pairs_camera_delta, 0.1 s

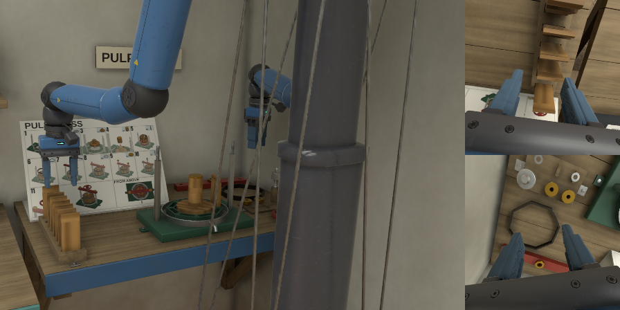R 80 -38 1617, -5 97 23, -50 17 -85, 54. L -450 70 1277, -4 97 23, -88 7 -46, 55. Base. Camera 1270, 5 -97 -23

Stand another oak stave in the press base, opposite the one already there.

R: position x=+0 y=+0 z=+0 | L: position x=-11 y=+6 z=-5 rotation rx=+0.1 ry=-2.4 rz=-0.6 | base forward=+0 left=+0 turn_left=+0.0
